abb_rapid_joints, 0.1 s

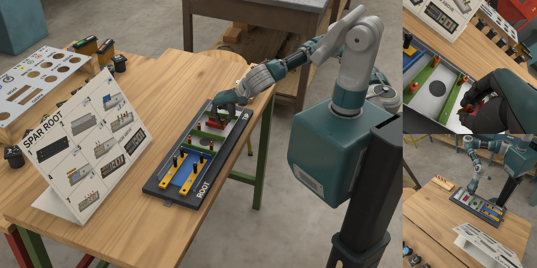R joints 95 36 -102 122 52 -60 68, 479 38 90, 4 3 -100, 86 52 5, 5, tips 16 35 124, 23 55 125, 6 55 125, -10 41 61, -21 40 55. Torso joints 692. Base. Camera -437 768 1013, 63 -44 -64, -58 -82 0
MoveAbsJ [95.3,35.5,-102.0,122.3,51.7,-60.5,68.5], vmax, fine, tool0;
g_MoveTo 5.4;
Set_thumb [15.6,34.8,123.8];
Set_index [23.4,55.0,125.0];
Set_middle [6.3,55.3,125.0];
Set_ring [-10.2,41.0,60.7];
Set_little [-21.3,40.4,55.4];
Set_torso [692.1];
Set_base [0.0,0.0,0.0];

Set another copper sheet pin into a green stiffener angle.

MoveAbsJ [93.1,33.5,-102.1,122.6,48.6,-61.6,71.2], vmax, fine, tool0;
g_MoveTo 0.0;
Set_thumb [16.0,37.9,122.9];
Set_index [23.0,53.4,124.4];
Set_middle [6.2,54.0,124.4];
Set_ring [-10.4,41.2,60.3];
Set_little [-20.4,40.1,55.8];
Set_torso [693.5];
